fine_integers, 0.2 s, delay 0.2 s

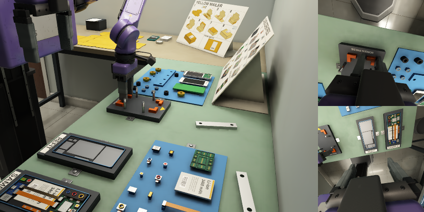R 381 -272 259, 0 0 -100, 0 -100 0, 94. L 395 44 24, 0 1 -100, -1 100 1, 35. Base. Camera 768 -700 411, -28 84 -46, 94 34 4
38059,-27211,25936,-31412,21,1,9400,39489,4424,2408,193,-31413,-82,3506,0,0,0

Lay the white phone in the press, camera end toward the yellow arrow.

38050,-27220,25938,-31412,20,-3,9400,40700,6794,7246,191,-31414,-80,6806,-13,0,-4
